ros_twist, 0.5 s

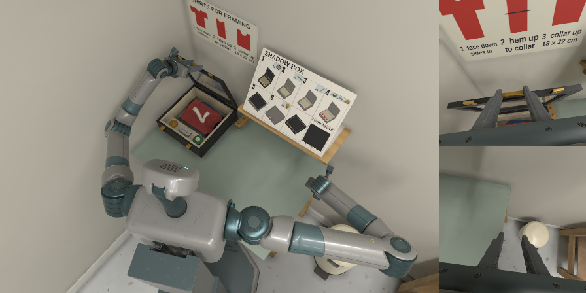R 393 -497 160, 31 -15 -94, -42 -91 1, 42. L 825 183 427, 72 -35 -59, -44 -90 0, 50. Base. Camera -207 -286 1565, 46 19 -87, 23 -97 -9

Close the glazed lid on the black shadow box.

right_twist: {linear: {x: 0.000, y: 0.000, z: 0.000}, angular: {x: 0.00, y: 0.00, z: 0.00}}
right_gripper: {position: 0.042}
left_twist: {linear: {x: -0.064, y: 0.031, z: -0.024}, angular: {x: -0.02, y: -0.04, z: 0.00}}
left_gripper: {position: 0.046}
cmd_vel: {linear: {x: 0.000, y: 0.000}, angular: {z: 0.000}}
